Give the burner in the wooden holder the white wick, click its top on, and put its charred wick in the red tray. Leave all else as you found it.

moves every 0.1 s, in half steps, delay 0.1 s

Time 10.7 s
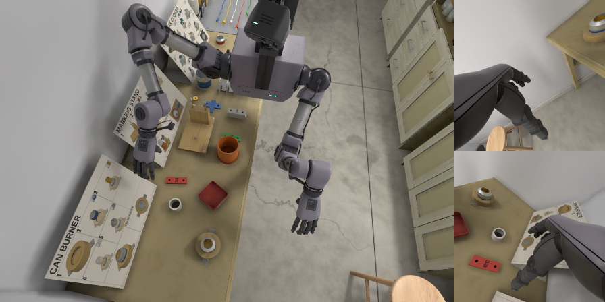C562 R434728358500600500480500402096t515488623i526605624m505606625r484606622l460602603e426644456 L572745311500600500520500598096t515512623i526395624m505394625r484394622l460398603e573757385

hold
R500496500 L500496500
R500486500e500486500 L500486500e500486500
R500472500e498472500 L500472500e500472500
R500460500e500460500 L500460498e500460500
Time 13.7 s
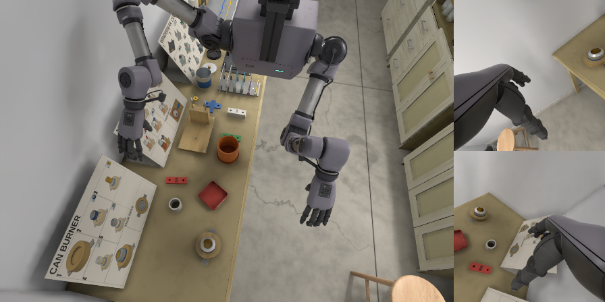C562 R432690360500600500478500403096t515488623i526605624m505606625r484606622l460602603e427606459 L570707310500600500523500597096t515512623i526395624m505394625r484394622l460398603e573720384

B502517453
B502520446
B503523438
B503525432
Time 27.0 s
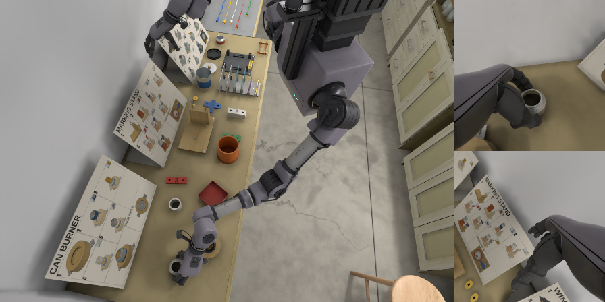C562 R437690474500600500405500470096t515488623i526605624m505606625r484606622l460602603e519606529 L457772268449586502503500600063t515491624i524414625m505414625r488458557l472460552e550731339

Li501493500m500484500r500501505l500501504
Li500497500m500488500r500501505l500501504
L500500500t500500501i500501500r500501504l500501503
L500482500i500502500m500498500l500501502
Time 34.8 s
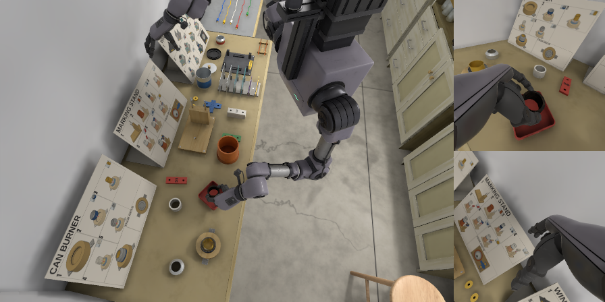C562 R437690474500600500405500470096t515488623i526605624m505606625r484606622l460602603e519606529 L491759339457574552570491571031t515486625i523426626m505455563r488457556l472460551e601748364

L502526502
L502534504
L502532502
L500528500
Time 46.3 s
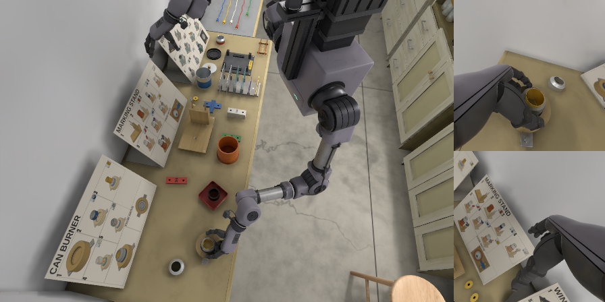C562 R437690474500600500405500470096t515488623i526605624m505606625r484606622l460602603e519606529 L488766288423564502492487599048t516496625i524411626m505457571r489460564l473462557e596746347

Lm500500502
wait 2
L500496500
L500478500
L496460496498502496500
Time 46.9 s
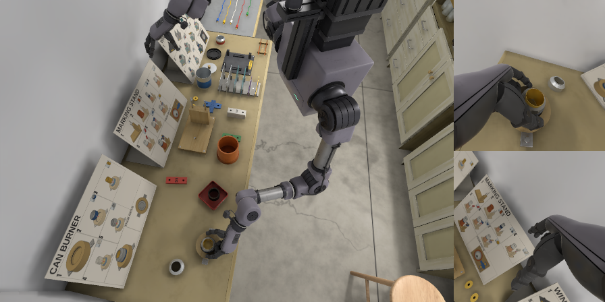C562 R437690474500600500405500470096t515488623i526605624m505606625r484606622l460602603e519606529 L488766288423564502492487599046t515495625i524412626m505457574r489460566l473462559e596746347

L474456481496504486500
L453466465493508478500
L437480454493510474500
L435494450491510470500
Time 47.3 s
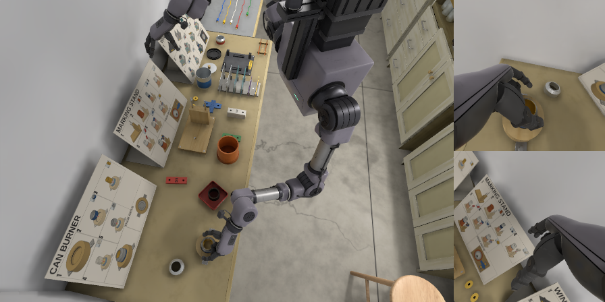C562 R437690474500600500405500470096t515488623i526605624m505606625r484606622l460602603e519606529 L483759284428570502494491599046t515495625i524412626m505457574r489460566l473462559e588744343

L433500448491510468500
L433502450491508468500
L435506450493508474500
L445510459494506482500
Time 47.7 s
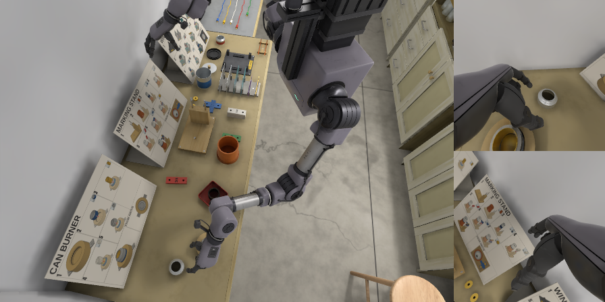C562 R437690474500600500405500470096t515488623i526605624m505606625r484606622l460602603e519606529 L470759273446584502500498600046t515495625i524412626m505457574r489460566l473462559e565738338

L467508475496502490500
hold
hold
L502502500
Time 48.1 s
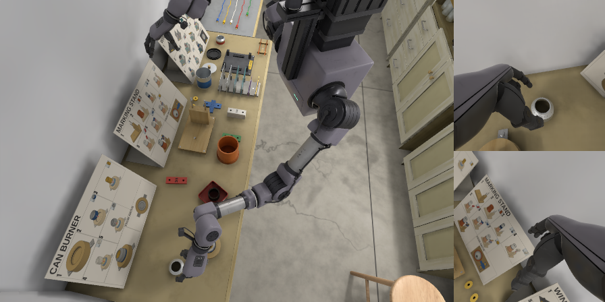C562 R437690474500600500405500470096t515488623i526605624m505606625r484606622l460602603e519606529 L462760268454589501503500600046t515495625i524412626m505457574r489460566l473462559e554732336

hold
Lt500502500i500497500m500500504
Lt500507500i501492500m500496522
Lt500512499i501488500m500475542
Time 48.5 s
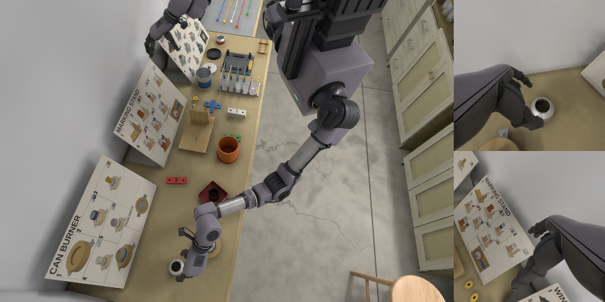C562 R437690474500600500405500470096t515488623i526605624m505606625r484606622l460602603e519606529 L463760268453588501502500600048t515497625i524410626m505457577r489460566l473462559e554732336

Lt500513498i501489499m500451542
Lt500510498i501492498m500451526
Lm500466507
Lm500481500
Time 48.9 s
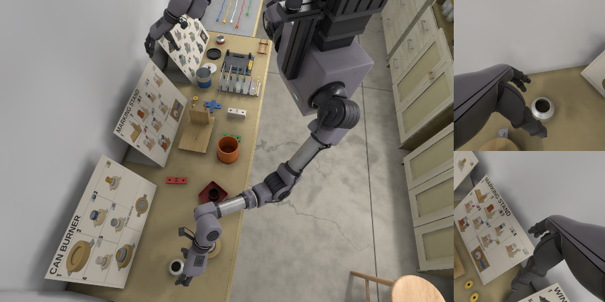C562 R437690474500600500405500470096t515488623i526605624m505606625r484606622l460602603e519606529 L463760268453588501502500600095t515511623i526396625m505407626r489460566l473462559e554732336

hold
hold
Lm500499500
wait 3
L488522502t500493501i499506501m500502500
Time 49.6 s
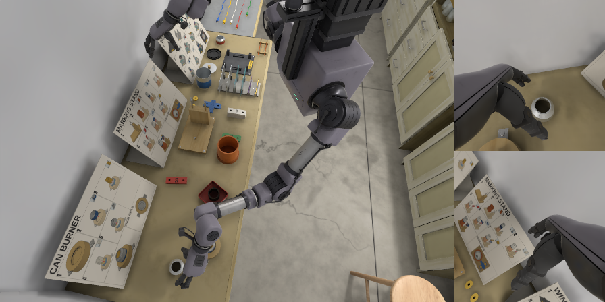C562 R437690474500600500405500470096t515488623i526605624m505606625r484606622l460602603e519606529 L463760268453588501502500600096t515512623i526395624m505393625r489460566l473462559e554732336

L476544501500502500500t500490501i499509501m500505500
L474552503t500488501i499511501m500508500
L478546501i499506500m500510500
L484536502t500494500i499505500m500511500
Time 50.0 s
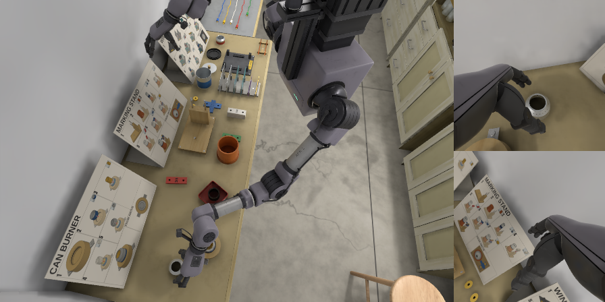C562 R437690474500600500405500470096t515488623i526605624m505606625r484606622l460602603e519606529 L459767268453588502503500600086t515502624i525404625m505399625r489460566l473462559e551730338

L490524502t500495500i500502500m500501500
L494510500t500490500i500505500m500502500r500500499l500500499
Lt500499500i500502500m500503500r500500501l500501500
Lm500504500r500500501
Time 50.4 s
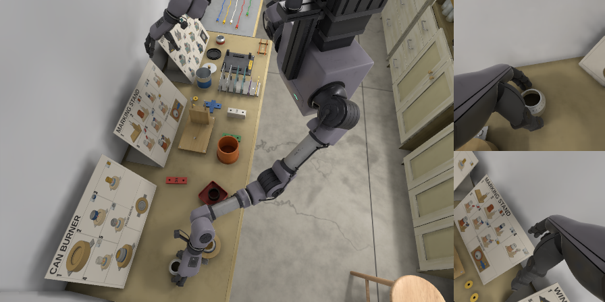C562 R437690474500600500405500470096t515488623i526605624m505606625r484606622l460602603e519606529 L456772268453588501503500600071t515494624i524410625m505406625r489460566l473462559e548729339

Lm500504500l500500501
Lt500497500i500502500m500502500
Lt500493500i499506500m500505500
Lt500490500i499509500m500508500
